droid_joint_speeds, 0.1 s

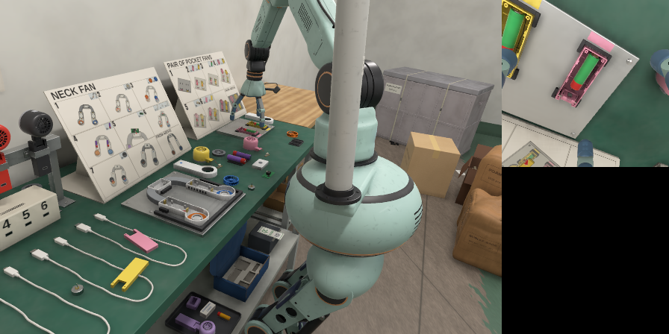R joints 39 40 95 7 40 -137, 405 -338 879, 0 0 -100, -7 100 0, 128, tips 0 -74 149, 62 36 149, -62 36 150. Torso joints 289. Base. Camera -217 847 1315, 41 -80 -44, -87 -49 8

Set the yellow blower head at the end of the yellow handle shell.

[0.00, 0.00, 0.00, 0.00, 0.00, 0.00, 0.00, 0.000, 0.000, 0.000, 0.000, 0.000, 0.000, 0.000, 0.000, 0.000, 0.000, 0.000, 0.000, 0.00]
